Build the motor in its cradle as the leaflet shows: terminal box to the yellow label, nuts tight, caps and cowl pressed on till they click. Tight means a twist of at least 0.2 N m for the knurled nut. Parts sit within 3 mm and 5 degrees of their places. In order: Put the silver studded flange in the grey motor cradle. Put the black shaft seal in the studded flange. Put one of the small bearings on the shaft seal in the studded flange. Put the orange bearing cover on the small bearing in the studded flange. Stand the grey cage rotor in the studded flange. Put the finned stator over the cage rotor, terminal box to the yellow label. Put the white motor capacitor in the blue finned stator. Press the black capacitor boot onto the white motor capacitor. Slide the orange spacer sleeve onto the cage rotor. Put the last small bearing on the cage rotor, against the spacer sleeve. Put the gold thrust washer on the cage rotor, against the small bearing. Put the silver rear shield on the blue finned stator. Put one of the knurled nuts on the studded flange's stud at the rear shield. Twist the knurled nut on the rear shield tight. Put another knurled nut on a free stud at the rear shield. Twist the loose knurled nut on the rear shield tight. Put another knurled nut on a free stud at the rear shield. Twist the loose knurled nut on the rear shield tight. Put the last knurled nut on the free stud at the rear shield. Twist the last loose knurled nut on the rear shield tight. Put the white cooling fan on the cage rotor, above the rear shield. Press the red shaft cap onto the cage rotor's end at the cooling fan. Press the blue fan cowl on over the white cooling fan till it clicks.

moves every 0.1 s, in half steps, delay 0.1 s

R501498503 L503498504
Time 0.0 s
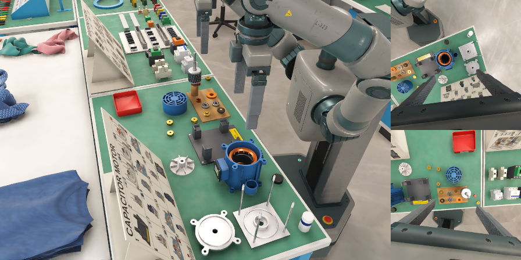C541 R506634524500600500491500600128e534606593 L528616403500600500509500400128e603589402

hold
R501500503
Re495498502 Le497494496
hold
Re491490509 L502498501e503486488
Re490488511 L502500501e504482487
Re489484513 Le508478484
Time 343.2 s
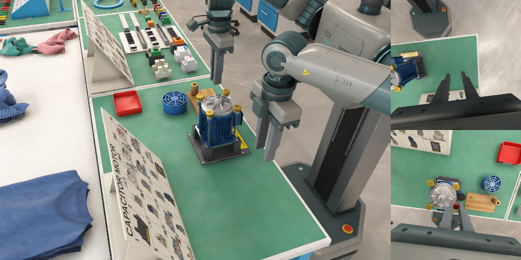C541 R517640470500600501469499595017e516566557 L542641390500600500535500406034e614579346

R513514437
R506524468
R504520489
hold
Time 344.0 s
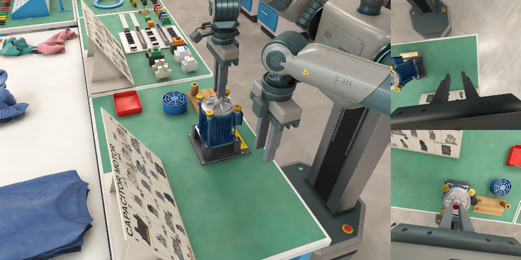C541 R518643459500600500469500595017e516567544 L542641390500600500535500406034e614579346

L501498503
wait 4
R500498506 L501498504
R499500508 L500498506
hold
hold
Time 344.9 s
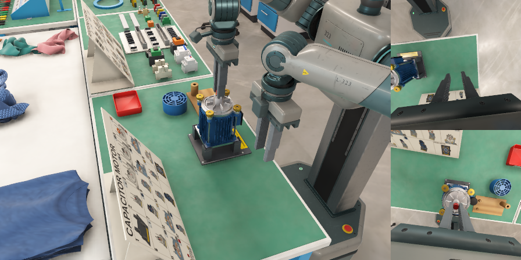C541 R518643459500600500469500595017e516567544 L541641390500600500535500406034e614579346

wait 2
R503498503
R503500503
R503502503
R503504503
R503508503
R501510503
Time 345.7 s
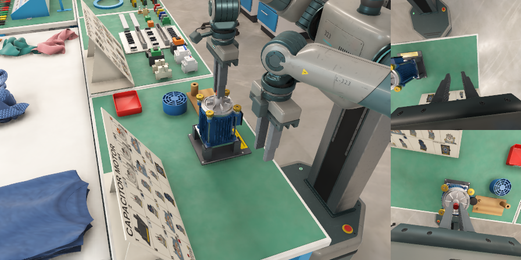C541 R518644460500600500469500595017e516568544 L541641391500600500535500406034e614579346

R501512503
R501512503
R501512503
R501512503
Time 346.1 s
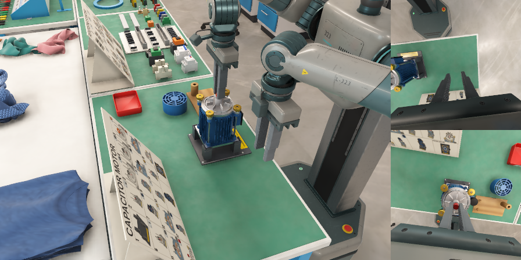C541 R518646460500600501469500595017e516569544 L541641391500600500535500406034e614579346

R501512503
R501514503
R501518503
R501520503
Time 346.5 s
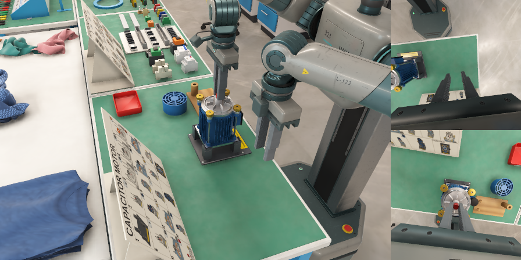C541 R518647460500600500469500595017e515569544 L542641391500600500535500406034e614579346

R501524503
R499500502500500500500
R501500503
hold
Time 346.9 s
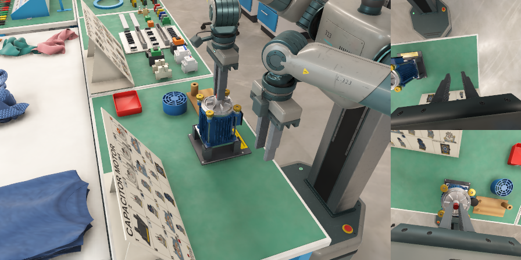C541 R518647460500600500469500595017e515569544 L542641391500600500535500406034e613579346

hold
hold
hold
R501500503500500500540
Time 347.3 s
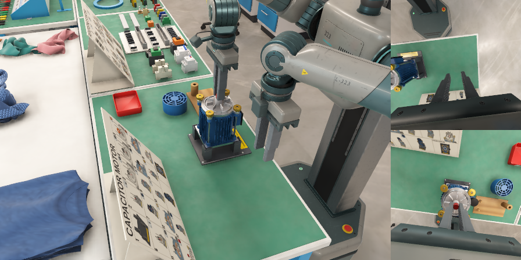C541 R518647460500600500469500595017e515569544 L541641391500600500535500406034e614579346

R501498503500500500540
R501498503500500500540
R503496503500500500540
R503496503500500500540
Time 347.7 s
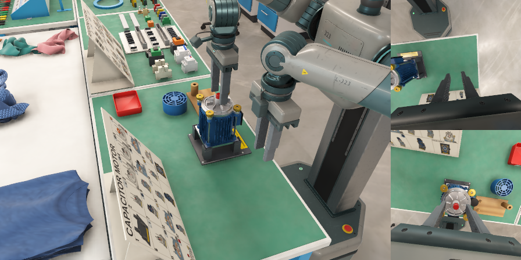C541 R518647460500600500469500595072e515569544 L541641391500600500535500406034e614579346

R501498503500500500519
R501498503
R501496503
R501490504
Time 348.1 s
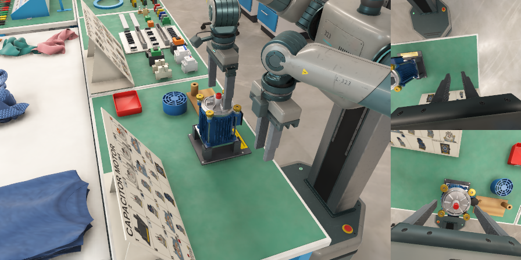C541 R518647460500600501469499595116e515569544 L541641391500600500535500406034e614579346

R497476508
R493464515
R478460535
R461464559500502500500
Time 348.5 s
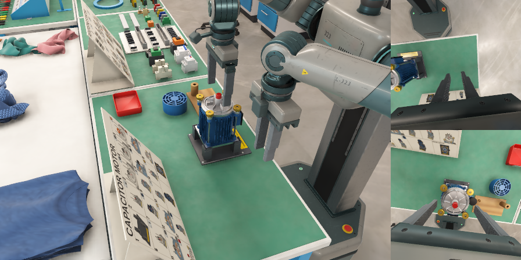C541 R518643461500600501469499595116e516568545 L541641391500600500535500406034e614579346

R439480587498504499500e493508584
R422496613500506500500e492516605
R411514628500508500500e491528615
R406526635500510500500e493538616
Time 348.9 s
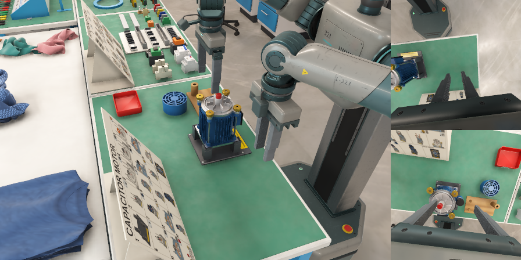C541 R508641474500600500471500596116e515568557 L541641391500600500535500406034e614579346

R407540633500510500500e494548612
R408552631500510500500e497552604
R412570624502510501500e498558594
R419586616502510501500e497562583
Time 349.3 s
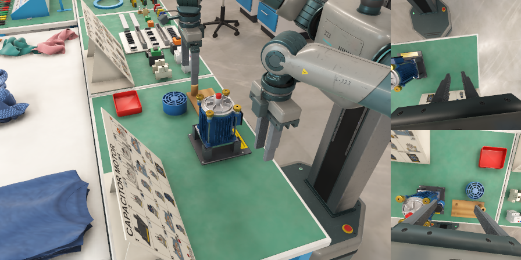C541 R493647494501600500476501597116e515575575 L541641391500600500535500406034e614579346

R430608603502510501500e494570568
R442624586e492574554
R458636564e490574537
R471634543
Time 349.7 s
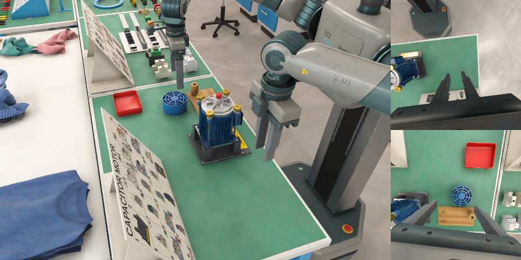C541 R482664510501600500480500598116e514585587 L541641391500600500535500406034e614579346

R485614527499502502500
R493586515
R500554506
hold
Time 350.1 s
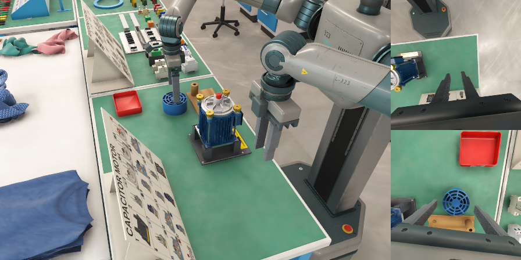C541 R479682514501600500481500598116e513595591 L541641391500600500535500406034e614579346

R502510501
hold
hold
hold
hold
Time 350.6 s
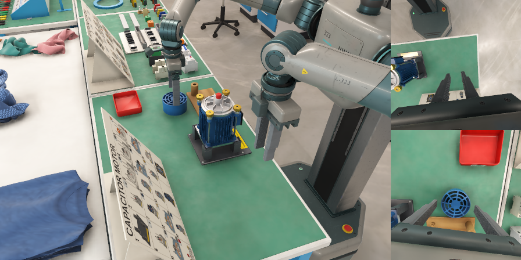C541 R479684514500600500481500598116e512597591 L541641391500600500535500406034e614579346

hold
hold
R503498499
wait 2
R502520501
R504542501
R503554503
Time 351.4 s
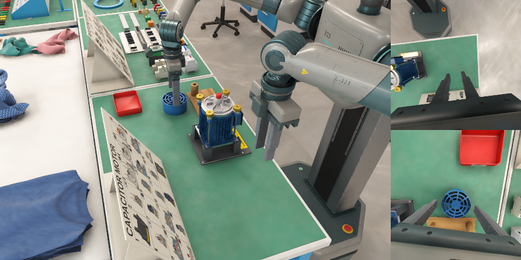C541 R479685514500600500481500598116e512597590 L541641391500600500535500406034e614579346

R504552501
R504536501
R502518501
Re497498491
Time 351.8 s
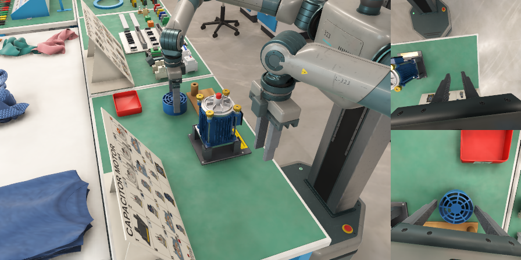C541 R480693514500600500481500598116e511602590 L541641391500600500535500406034e614579346

hold
hold
hold
hold
